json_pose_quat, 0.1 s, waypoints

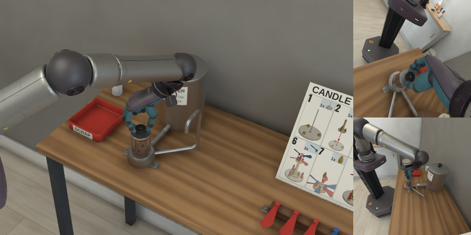R 552 -7 129, 0 0 -100, -89 46 0, 24, tips 15 27 125, 24 66 125, 6 66 125, -10 43 56, -22 42 51. Base. Camera 96 -1059 1133, 37 67 -64, 89 -45 3
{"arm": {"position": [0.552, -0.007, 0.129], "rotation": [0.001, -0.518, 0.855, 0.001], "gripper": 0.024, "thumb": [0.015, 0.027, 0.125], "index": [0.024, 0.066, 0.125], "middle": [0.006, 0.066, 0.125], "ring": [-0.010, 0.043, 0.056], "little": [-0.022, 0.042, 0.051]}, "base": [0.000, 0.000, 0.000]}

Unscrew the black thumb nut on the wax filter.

{"arm": {"position": [0.552, -0.009, 0.128], "rotation": [0.001, -0.465, 0.885, 0.001], "gripper": 0.022, "thumb": [0.015, 0.026, 0.125], "index": [0.024, 0.067, 0.125], "middle": [0.006, 0.067, 0.125], "ring": [-0.011, 0.044, 0.055]}}
